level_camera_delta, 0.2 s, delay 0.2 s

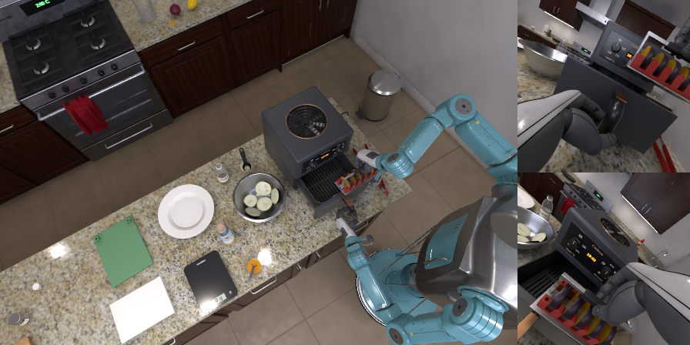R 315 1138 547, -2 100 1, -49 -2 87, 8, tips 14 35 124, 21 57 125, 5 58 125. L 299 1338 439, 48 34 81, 86 0 -51, 11, tips 16 -33 123, 22 -57 124, 4 -61 125. Base. Camera 1418, -7 90 43, 100 8 0

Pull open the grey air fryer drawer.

R427517502501503503492t504526489i499485493m500490495 L516499461500500500489t501479492i499511496m500507497
